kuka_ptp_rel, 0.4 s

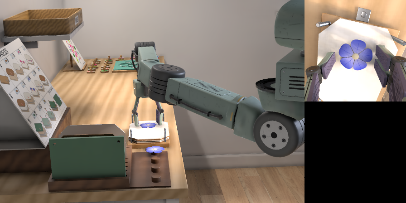R joints 10 100 94 49 80 93 -8, 784 -387 47, 0 0 -100, -78 -63 0, 68. Torso joints 591. Base. Camera -13 1129 587, 44 -86 -27, -89 -45 -3

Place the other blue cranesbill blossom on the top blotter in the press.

PTP_REL {A1 -5.72, A2 2.91, A3 -2.24, A4 9.06, A5 -1.77, A6 1.77, A7 0.72}
